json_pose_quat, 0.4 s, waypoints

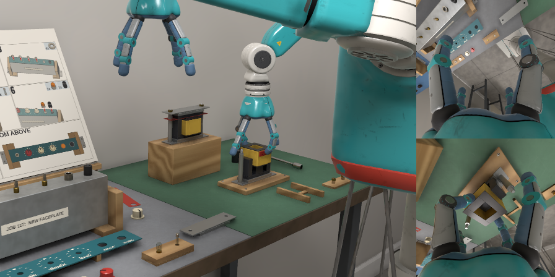R 475 -291 942, -4 1 -100, -98 20 4, 53, tips 0 -33 123, 76 0 121, 0 33 123, -85 0 118. L 437 174 1189, 0 0 -100, 0 -100 0, 126, tips 0 73 123, 73 0 123, 0 -73 123, -73 0 123. Base. Camera -156 960 1324, 51 -82 -25, -85 -53 3
{"right": {"position": [0.475, -0.291, 0.942], "rotation": [0.014, 0.631, -0.776, -0.016], "gripper": 0.053, "thumb": [0.000, -0.033, 0.123], "index": [0.076, 0.000, 0.121], "middle": [0.000, 0.033, 0.123], "ring": [-0.085, 0.000, 0.118]}, "left": {"position": [0.437, 0.174, 1.189], "rotation": [0.000, -1.000, 0.000, 0.001], "gripper": 0.126, "thumb": [0.000, 0.073, 0.123], "index": [0.073, 0.000, 0.123], "middle": [0.000, -0.073, 0.123], "ring": [-0.073, 0.000, 0.123]}, "base": [0.000, 0.000, 0.000]}

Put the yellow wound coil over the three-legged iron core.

{"right": {"position": [0.474, -0.290, 0.918], "rotation": [0.014, 0.631, -0.775, -0.016], "gripper": 0.038, "thumb": [0.000, -0.016, 0.117], "index": [0.075, 0.000, 0.121], "middle": [0.000, 0.008, 0.113], "ring": [-0.085, 0.000, 0.117]}, "left": {"rotation": [0.000, -1.000, 0.000, 0.000]}}
